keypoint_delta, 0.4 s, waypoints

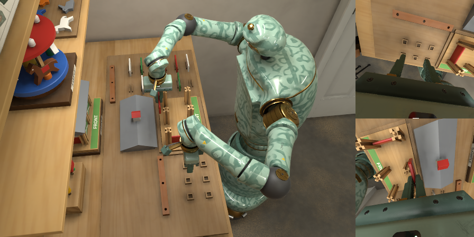R -82 988 846, 0 100 0, -99 0 -11, 7. L 37 988 544, -1 100 0, -11 0 99, 46. Base. Camera 1193, 0 80 60, 100 0 0

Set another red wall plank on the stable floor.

R535508450493499498506499499
